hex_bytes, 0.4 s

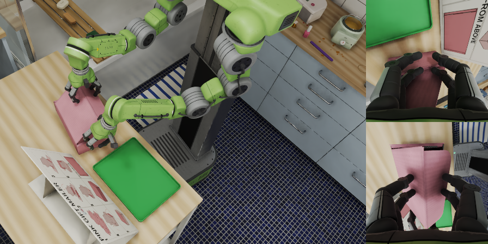R -221 1147 804, -1 100 0, 85 1 53, 57, tips 18 -34 147, 18 39 147, -18 39 147, -18 -34 147. L -162 1227 634, -37 93 -6, -80 -34 -50, 19, tips 18 18 146, 18 -17 146, -18 -15 145, -18 18 146. Base. Camera 2157, 13 84 52, 99 -15 0

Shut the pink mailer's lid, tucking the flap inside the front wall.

7EF81885DB587FF7FFAAA8007DD7F680077C8028007917F18008087F67FE7FD7FC800800800DA98008008008008008008007E580F800800800800800800
